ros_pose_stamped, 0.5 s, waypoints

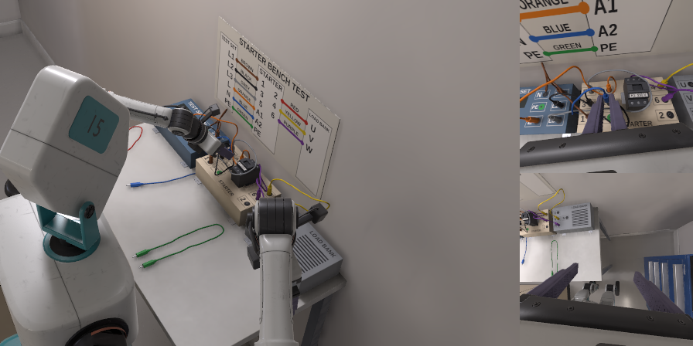R 384 -216 404, 22 17 -96, -13 -97 -20, 128. L 636 404 137, 65 10 -75, 15 -99 0, 13. Base. Camera -58 -731 1309, 43 59 -68, 85 -51 10
right_pose: {position: {x: 0.3844, y: -0.2162, z: 0.4044}, orientation: {x: -0.987, y: 0.074, z: -0.105, w: 0.092}}
right_gripper: {position: 0.1280}
left_pose: {position: {x: 0.6364, y: 0.4036, z: 0.1367}, orientation: {x: -0.934, y: -0.070, z: -0.350, w: 0.025}}
left_gripper: {position: 0.0129}
base: {forward: 0.0000, left: 0.0000, turn_left: 0.000}

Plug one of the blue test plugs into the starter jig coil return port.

right_pose: {position: {x: 0.3844, y: -0.2164, z: 0.4044}, orientation: {x: -0.987, y: 0.074, z: -0.105, w: 0.092}}
left_pose: {position: {x: 0.6362, y: 0.4028, z: 0.1265}, orientation: {x: -0.934, y: -0.070, z: -0.349, w: 0.025}}
left_gripper: {position: 0.0000}
